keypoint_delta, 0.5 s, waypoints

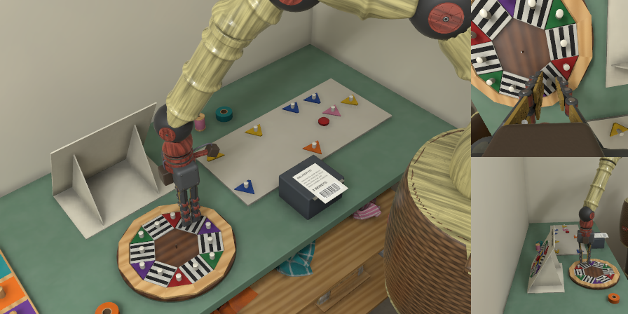R -163 1012 898, -1 100 0, -50 0 87, 24. Camera 1066, -3 68 73, 100 5 0

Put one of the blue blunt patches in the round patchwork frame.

R552472584499500498505500501
